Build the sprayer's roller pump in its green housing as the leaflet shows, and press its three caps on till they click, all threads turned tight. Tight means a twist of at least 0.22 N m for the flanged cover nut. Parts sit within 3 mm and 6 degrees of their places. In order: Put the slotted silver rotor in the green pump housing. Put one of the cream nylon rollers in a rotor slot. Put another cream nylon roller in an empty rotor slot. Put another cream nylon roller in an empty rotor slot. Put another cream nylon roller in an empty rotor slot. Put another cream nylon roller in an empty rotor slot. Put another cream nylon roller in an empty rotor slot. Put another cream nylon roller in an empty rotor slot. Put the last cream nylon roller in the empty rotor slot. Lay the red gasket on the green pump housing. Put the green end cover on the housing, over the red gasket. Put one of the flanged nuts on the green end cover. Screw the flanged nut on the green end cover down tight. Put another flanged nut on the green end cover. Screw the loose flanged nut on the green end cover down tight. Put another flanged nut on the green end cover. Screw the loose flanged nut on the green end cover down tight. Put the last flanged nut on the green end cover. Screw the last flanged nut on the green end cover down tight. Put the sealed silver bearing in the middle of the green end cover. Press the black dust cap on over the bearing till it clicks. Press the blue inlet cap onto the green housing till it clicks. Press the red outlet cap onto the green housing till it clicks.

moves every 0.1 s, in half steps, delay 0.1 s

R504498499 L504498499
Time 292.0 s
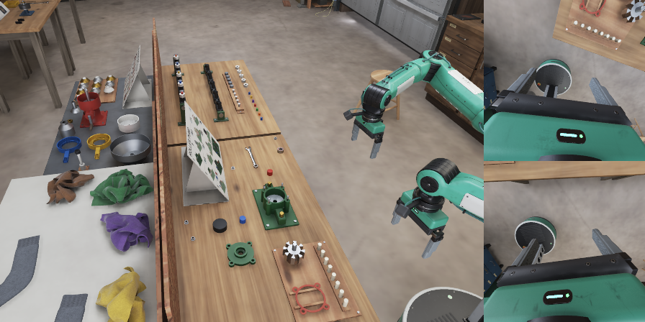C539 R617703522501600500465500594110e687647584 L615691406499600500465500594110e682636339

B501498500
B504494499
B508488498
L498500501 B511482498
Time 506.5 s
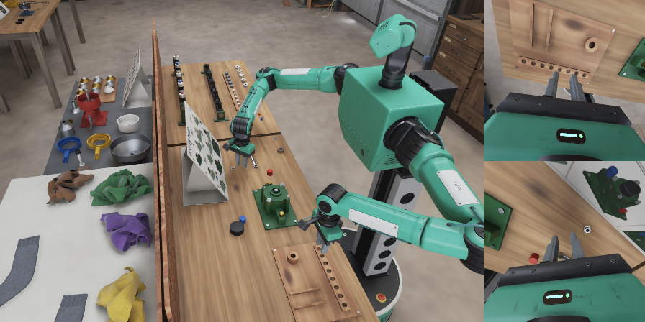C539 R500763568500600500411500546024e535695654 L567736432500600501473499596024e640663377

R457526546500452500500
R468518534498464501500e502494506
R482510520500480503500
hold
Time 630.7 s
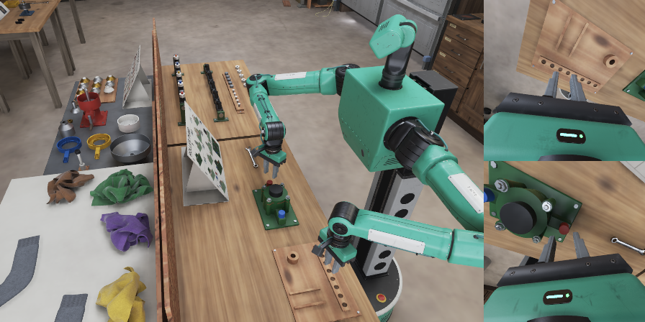C539 R534744537500600500427500568036e521690629 L571736414500600501452499588024e657669378

R516444567e516466560
R518452581
R520454587
R522456586
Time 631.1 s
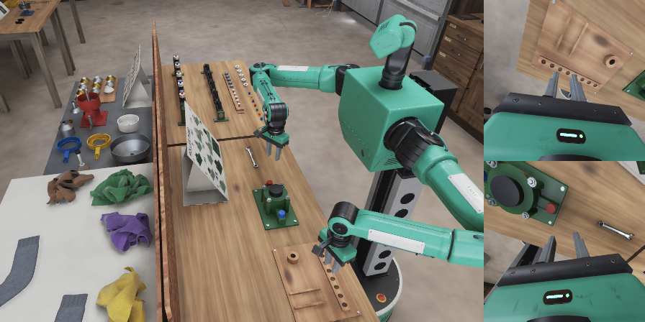C539 R537732553500600500427500568036e527682645 L571736414500600501452499588024e657669378

R520456584
R519458583
R518466568
R512476549
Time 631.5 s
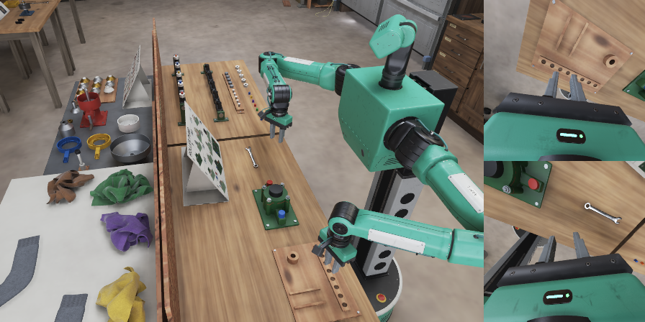C539 R542723571500600500427500568036e538677662 L571736414500600501452499588024e657669378

R505488525
hold
hold
hold
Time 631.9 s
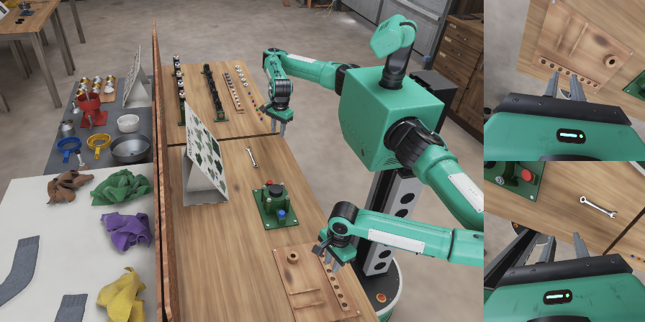C539 R542722573500600500427500568036e540676665 L571736414500600501452499588024e657669378

hold
R503498503
hold
hold
hold
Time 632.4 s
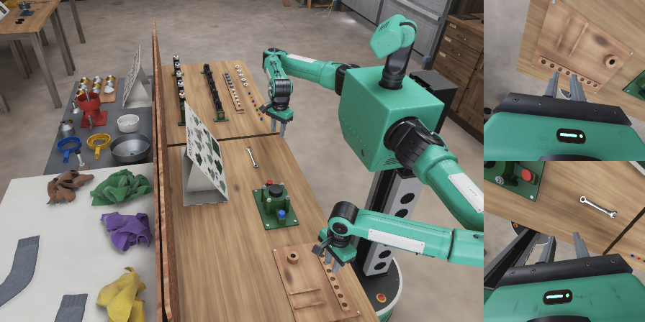C539 R542722573500600500427500568036e540676665 L571736414500600500452499588024e657669378

hold
hold
hold
hold
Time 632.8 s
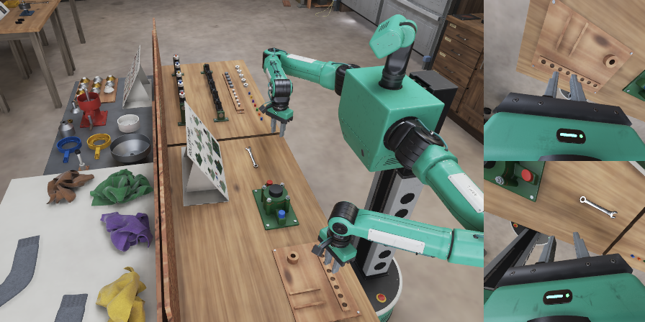C539 R542722573500600500427500568036e540676665 L571736414500600500452499588024e657669378

hold
hold
hold
hold
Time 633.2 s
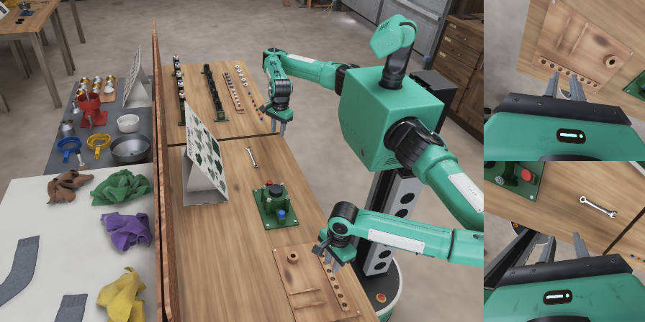C539 R542722573500600500427500568036e540676665 L571736414500600500452499588024e657669378

done
